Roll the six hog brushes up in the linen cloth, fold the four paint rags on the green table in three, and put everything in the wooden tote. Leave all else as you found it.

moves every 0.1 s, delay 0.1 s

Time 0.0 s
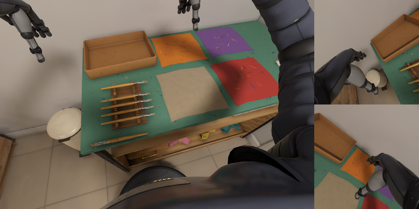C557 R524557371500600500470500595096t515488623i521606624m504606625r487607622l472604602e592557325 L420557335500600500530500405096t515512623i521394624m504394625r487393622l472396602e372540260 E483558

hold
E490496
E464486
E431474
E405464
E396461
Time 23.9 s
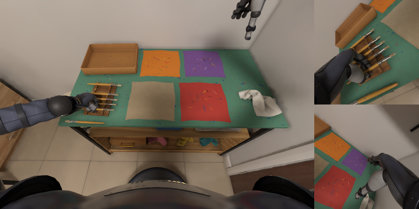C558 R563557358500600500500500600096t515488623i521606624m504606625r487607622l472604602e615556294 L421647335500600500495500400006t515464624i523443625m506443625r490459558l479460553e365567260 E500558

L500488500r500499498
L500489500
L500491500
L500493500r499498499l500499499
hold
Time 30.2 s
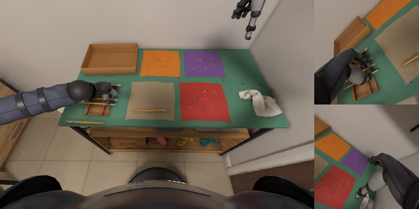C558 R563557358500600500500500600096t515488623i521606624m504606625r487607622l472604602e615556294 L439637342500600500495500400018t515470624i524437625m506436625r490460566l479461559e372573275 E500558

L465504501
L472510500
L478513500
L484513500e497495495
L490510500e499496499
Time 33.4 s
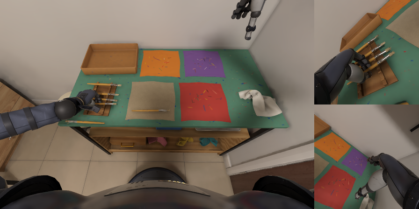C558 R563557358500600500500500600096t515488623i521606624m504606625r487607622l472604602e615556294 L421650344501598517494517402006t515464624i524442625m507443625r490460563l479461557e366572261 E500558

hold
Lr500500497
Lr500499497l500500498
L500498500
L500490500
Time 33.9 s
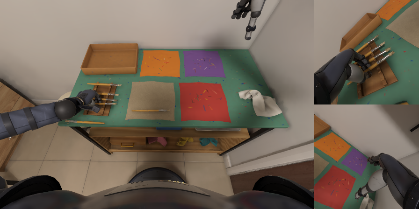C558 R563557358500600500500500600096t515488623i521606624m504606625r487607622l472604602e615556294 L421650344501598517494517402006t515464624i523442625m506443625r490460559l479461553e366572261 E500558

L502480500r500499498l500499499
L511477500498500500500
L523478499496500500500
L534484499494499500500
L539490499494499501500r499499499l500499499e513509528
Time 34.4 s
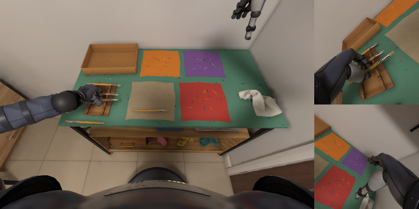C558 R563557358500600500500500600096t515488623i521606624m504606625r487607622l472604602e615556294 L427641343501599515494515401006t515464624i523442625m506443625r490459557l479460552e366570262 E500558

L541495498495499501500e517511531
L541498497496499500500
L541500497496500500500
L542500498497500500500
L542501498498499500500
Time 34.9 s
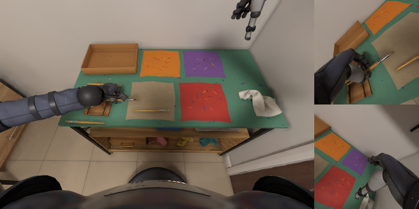C558 R563557358500600500500500600096t515488623i521606624m504606625r487607622l472604602e615556294 L451638342500600505496505400006t515464624i523442625m506443625r490458556l478459551e376577278 E500558

L541503497498499500500e529515527
L541503497498499500500e531513527
L541503497498499500500
L540505497
L538506498499500500500
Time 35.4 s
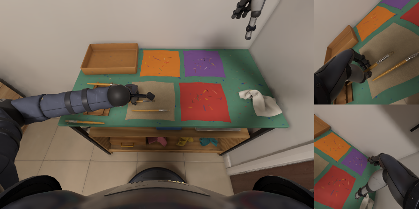C558 R563557358500600500500500600096t515488623i521606624m504606625r487607622l472604602e615556294 L474639340500600501498501400006t515464624i523442625m506443625r490458556l478459551e393586293 E500558

L533508499
L528511499e526509510
L519515499
L510516500
L505514500
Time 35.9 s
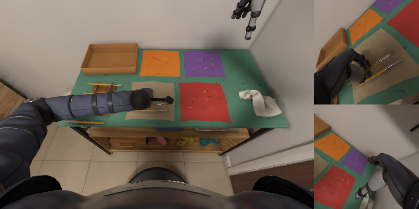C558 R563557358500600500500500600096t515488623i521606624m504606625r487607622l472604602e615556294 L489646340500600500498500400006t515464624i523442625m506443625r490458556l478459551e408592299 E500558

L504510500
L502506500
hold
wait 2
Lt500495498i500503499m500503499
Lt500499500i500501500m500501500
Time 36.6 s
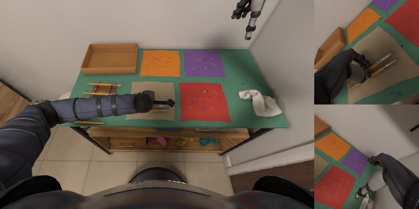C558 R563557358500600500500500600096t515488623i521606624m504606625r487607622l472604602e615556294 L490650340500600500498500400006t515464624i523442625m506443625r490458556l478459551e410595298 E500558

Lt500502500i500498500m500498500
Lt500503500i500497500m500497500
Lt500503500i500495500m500496500
Lt500503500m500496500
Lt500503500m500497500r500500503l500500503
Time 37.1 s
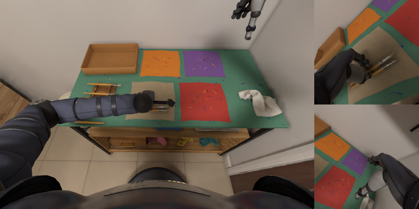C558 R563557358500600500500500600096t515488623i521606624m504606625r487607622l472604602e615556294 L490650340500600500498500400012t515467624i524439625m506440625r490458556l478459551e410595298 E500558

Lm500498500r500501504l500501503
Lr500502507l500500505
Ll501501504
Lr500500504l500500503
Lr500500502
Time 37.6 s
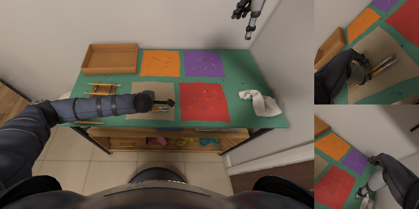C558 R563557358500600500500500600096t515488623i521606624m504606625r487607622l472604602e615556294 L490650340500600500498500400018t515470624i524437625m506437625r490460563l478459556e410595298 E500558

Lr500500502l500500502
hold
hold
L500489500m501499500r500500501l501501501
L498478500
L489474501501500500500
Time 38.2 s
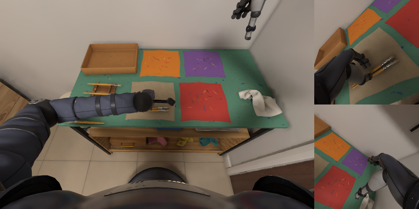C558 R563557358500600500500500600096t515488623i521606624m504606625r487607622l472604602e615556294 L490646340500600500498500400018t515470624i524437625m506436625r490460566l478460559e410594299 E500558

L478476503e479484499
L467483505502501500500e469482492
L461490506503501500500e464484485
L458494507504501500500
L458497508504501500500
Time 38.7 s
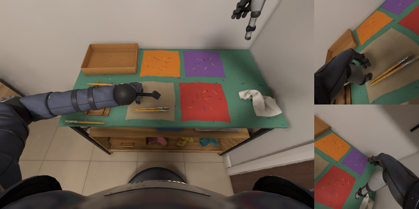C558 R563557358500600500500500600096t515488623i521606624m504606625r487607622l472604602e615556294 L477637342500600504497504400018t515470624i524437625m507436625r490460566l479461559e397586295 E500558

L459500509504501500500
L459501510504501500500
L458501510504501500500e472484475
L458501510504500499500e475483476
L459501510504500499500
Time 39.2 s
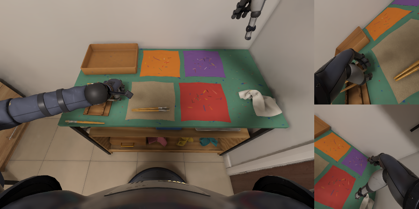C558 R563557358500600500500500600096t515488623i521606624m504606625r487607622l472604602e615556294 L453637347500599511495511401018t515470624i524437625m507436625r490460566l479461559e379579282 E500558

L459501508504501500500
L460501506
L462503503501500500500
L468507501
L475512500
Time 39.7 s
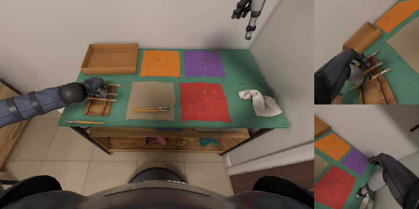C558 R563557358500600500500500600096t515488623i521606624m504606625r487607622l472604602e615556294 L429638351501599517494517402018t515470624i524437625m507436625r490460566l479461559e369572269 E500558

L482514500
L486512500
L493507500
L498502500
hold
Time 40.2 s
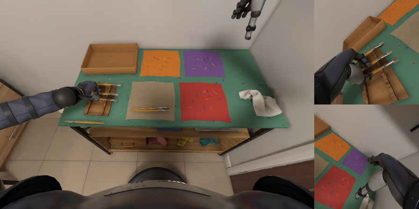C558 R563557358500600500500500600096t515488623i521606624m504606625r487607622l472604602e615556294 L422643351501599517494517402018t515470624i524437625m507436625r490460566l479461559e367571264 E500558

hold
hold
hold
L501499500
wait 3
L500505500
L500510499501501500500
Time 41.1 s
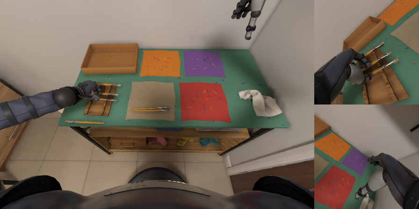C558 R563557358500600500500500600096t515488623i521606624m504606625r487607622l472604602e615556294 L422643351501599517494517402018t515470624i524437625m507436625r490460566l479461559e367571265 E500558

L500511499
L500511499500501500500
L500509499
L500507499500501500500e501500502
hold
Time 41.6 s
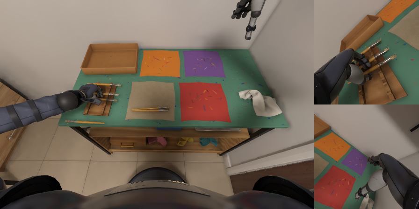C558 R563557358500600500500500600096t515488623i521606624m504606625r487607622l472604602e615556294 L422649351501598517493517402018t515470624i524437625m507436625r490460566l479461559e368573265 E500558

hold
hold
Lt500496500i500505500m500505500
hold
Lt500496500i500505500m500505500
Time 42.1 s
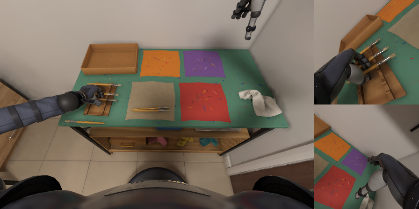C558 R563557358500600500500500600096t515488623i521606624m504606625r487607622l472604602e615556294 L422650351501598517492518402017t515469624i524437625m507437625r490460566l479461559e368573265 E500558

Lt500496500i500505500m500505500
Lt500496500i500505500m500505500
Lt500501500i500501500m500503500
Lt500496499i499502499m499502499r500500499
Lt501491497i499503498m499503498r500500497l500500498
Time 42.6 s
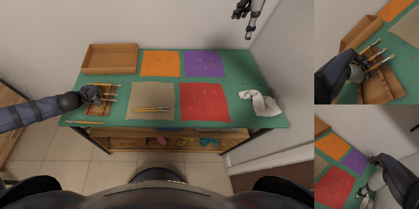C558 R563557358500600500500500600096t515488623i521606624m504606625r487607622l472604602e615556294 L422649351501598517492518402008t515466625i524443626m507443626r490460566l479461559e368573265 E500558

Lt501487496i499505498m499504497l501500497
Lr500500497
Lt501488496i499506498m500505497r500500497l501499497
L500500500r500500497
Lr500500497l500500498
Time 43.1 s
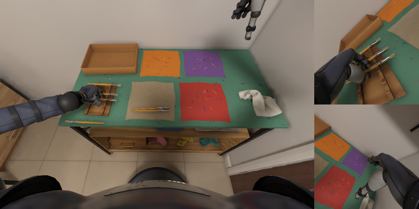C558 R563557358500600500500500600096t515488623i521606624m504606625r487607622l472604602e615556294 L422650351501598517492517402006t515464624i524443625m506443625r490460562l479460556e368573265 E500558

Lr500499497l500500498
hold
L500495500r500499497l500499498
L500485500
L506477499499500500500
L517477497497499500500m499505498r500499499l500499498
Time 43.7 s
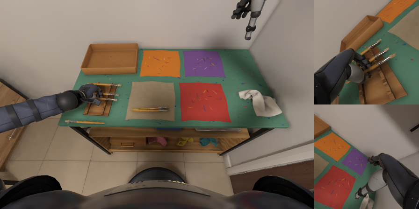C558 R563557358500600500500500600096t515488623i521606624m504606625r487607622l472604602e615556293 L422647351501598517492518402006t515464624i524443625m507443625r490459558l478459553e368572265 E500558

L528481497495498501500
L537487496494498501500
L541493495494498500500r500499499e515508527
L541497495495498500500
L541499495496499500500
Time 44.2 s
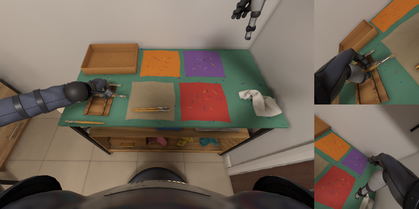C558 R563557358500600500500500600096t515488623i521606624m504606625r487607622l472604602e615556294 L438638349501600509495509401006t515464624i524443625m506443625r490458556l478458551e372573274 E500558

L541500494497499500500
L541501494497499501500
L541502495498499500500e528513526
L541503495498499500500
L541503494498499500500
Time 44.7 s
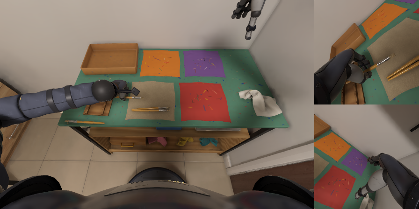C558 R563557358500600500500500600096t515488623i521606624m504606625r487607622l472604602e615556294 L461638346500600503497503400006t515464624i524443625m506443625r490458556l478458551e385581288 E500558

L540504494
L539505496499499500500
L536507497e532510516
L531510498499500500500
L523513499
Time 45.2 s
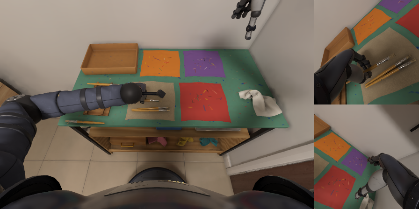C558 R563557358500600500500500600096t515488623i521606624m504606625r487607622l472604602e615556294 L481640343500600500499500400006t515464624i524443625m506443625r490458556l478458551e403588299 E500558

L514516499
L507515500
L505512499
L503508500
L501503500
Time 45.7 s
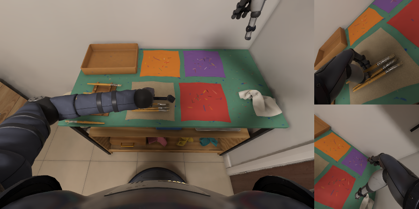C558 R563557358500600500500500600096t515488623i521606624m504606625r487607622l472604602e615556294 L490649343500600500499500400006t515464624i524443625m506443625r490458556l478458551e411593300 E500558

hold
hold
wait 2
Lt500495498i499504499m500503499
Lt500499500i500501500m500501500
Lt500501500i500498500m500498500
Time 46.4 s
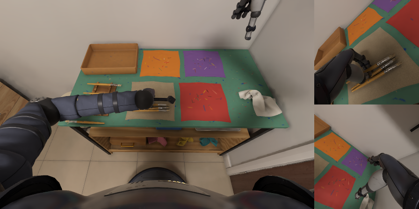C558 R563557358500600500500500600096t515488623i521606624m504606625r487607622l472604602e615556294 L490649343500600500499500400007t515465624i524443625m506443625r490458556l478458551e411594300 E500558

Lt500502500i500497500m500497500
Lt500503500i500495500m500496500
Lt500504500m500496500
Lt500502500i500496500r500502502l500501501
Lt500501500m500498500r500502506l501502505
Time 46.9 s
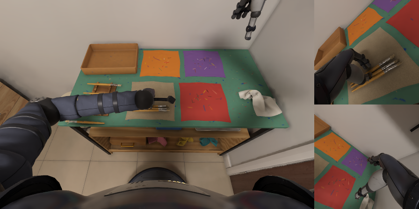C558 R563557358500600500500500600096t515488623i521606624m504606625r487607622l472604602e615556294 L490649343500600500499500400016t514469624i524438626m506438625r490458556l478458551e411594300 E500558

Ll500501504
Ll500500505
Lt501501500r500500502l500501504
Lr500500502l501501504
Lr500500502
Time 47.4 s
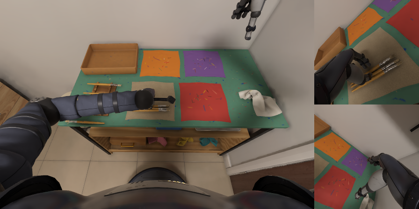C558 R563557358500600500500500600096t515488623i521606624m504606625r487607622l472604602e615556294 L490649343500600500499500400018t515470624i524436625m506437625r490460562l478460557e411594300 E500558

Lr500500502
Lr500500502l500500501
L500494500r500500502
L500484500
L494477501501500500500e492487504
L483475503502501500500
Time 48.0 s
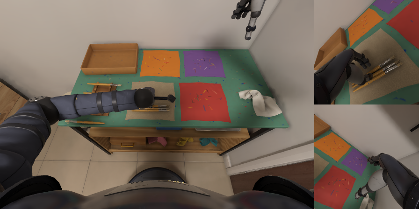C558 R563557358500600500500500600096t515488623i521606624m504606625r487607622l472604602e615556294 L490646343500600500499500400019t515470624i524436625m506437625r490460566l478461560e410593300 E500558

L471479506502501500500
L463486508502501500500
L459492510503502500500
L459497511504502500500e465486481
L459499512504501500500e468486480
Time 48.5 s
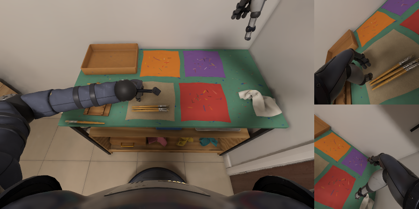C558 R563558358500600500500500600096t515488623i521606624m504606625r487607622l472604602e615557293 L474637347500600505496505400019t515470624i524436625m506437625r490460566l478461560e396585296 E500558

L460499514504501500500e472487480
L460500515504501499500
L459501516504500499500
L459501515504500500500
L459501514504500500500
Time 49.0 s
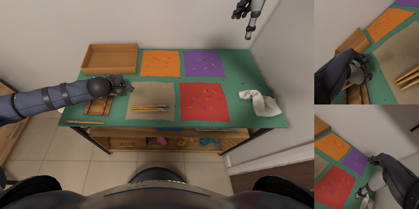C558 R563557358500600500500500600096t515488623i521606624m504606625r487607622l472604602e615556294 L452636355501599512495512401019t515470624i524436625m506437625r490460566l478461560e380578284 E500558

L460501511503500500500
L461502507502500500500e484486482
L465505503
L471510500501500500500
L478513500
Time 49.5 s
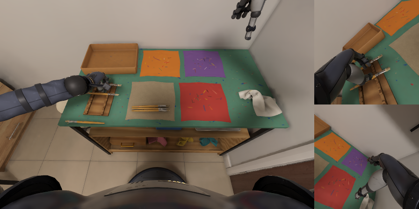C558 R563557358500600500500500600096t515488623i521606624m504606625r487607622l472604602e615556294 L430638360501599517495517402019t515470624i524436625m506437625r490460566l478461560e372572274 E500558

L484514500
L489510500500500500500
hold
hold
hold
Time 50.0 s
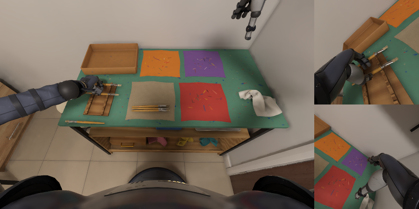C558 R563557358500600500500500600096t515488623i521606624m504606625r487607622l472604602e615556294 L422643360501598517494517402019t515470624i524436625m506437625r490460566l478461560e370572270 E500558

L501505500
L500510500
L500511500
L500510500
L500509499
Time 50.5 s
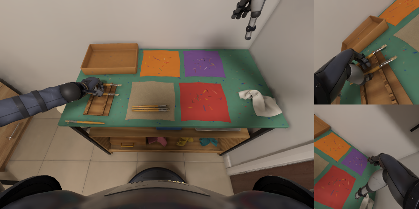C558 R563557358500600500500500600096t515488623i521606624m504606625r487607622l472604602e615556294 L422646360501598517494517402019t515470624i524436625m506437625r490460566l478461560e371574271 E500558

L501507500
hold
L500501500
hold
hold
hold
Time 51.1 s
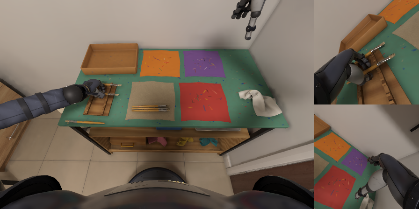C558 R563557358500600500500500600096t515488623i521606624m504606625r487607622l472604602e615556294 L422650360501598517494517402019t515470624i524436625m506437625r490460566l478461560e371575271 E500558

hold
Lt500495500i500505500m500505500
hold
Li500505500m500505500
Lt500496500i500506500m500505500
Lt500496500i500506500m500505500
Lt500499500i500501500m500501500
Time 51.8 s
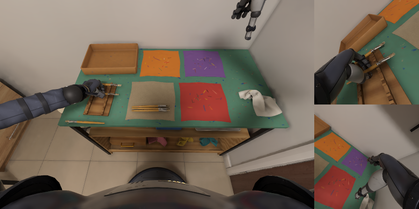C558 R563557358500600500500500600096t515488623i521606624m504606625r487607622l472604602e615556294 L422650360501598517494517402009t515466624i524442626m506442626r490460566l478461560e371575271 E500558

Lt500495498i499502498m500502498r500500499l500500499
Lt501490496i498503497m500503497r500500497l501500497
Lt501487496i498505498m500505497
Lt501489497r500500497
Lr500500497l501500497
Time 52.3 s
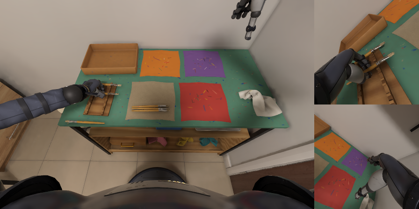C558 R563557358500600500500500600096t515488623i521606624m504606625r487607622l472604602e615556294 L422650360501598517494517402007t516465624i523443625m506443625r490460563l479461557e371575271 E500558

Li499506498
Lr500500497
Lr500500497l500500498
hold
L500494500
L500484500r499499498l500499498
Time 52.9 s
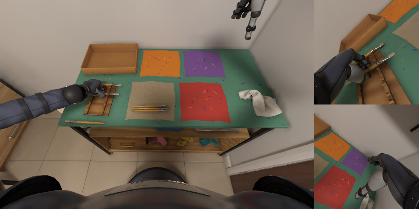C558 R563557358500600500500500600096t515488623i521606624m504606625r487607622l472604602e615556294 L422650360501598517494517402007t516465624i523443625m506443625r491460559l479461553e371575271 E500558

L506477497499500500500
L518477493497500500500
L529482490495500500500
L536487488494499500500r500498499l500499499e509500517
L539493487494499501500e513504521
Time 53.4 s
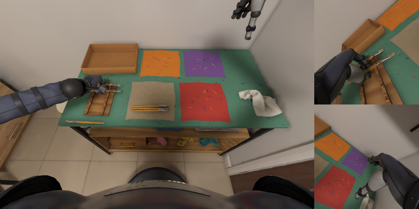C558 R563557358500600500500500600096t515488623i521606624m504606625r487607622l472604602e615556294 L430640357501599513495514401007t516465624i523443625m506443625r490459557l479460552e371572273 E500558

R500500500 L540497487495499501500e514507521
L540499486496500500500
L540500485497500500500
L540501484497499500500
L540502484
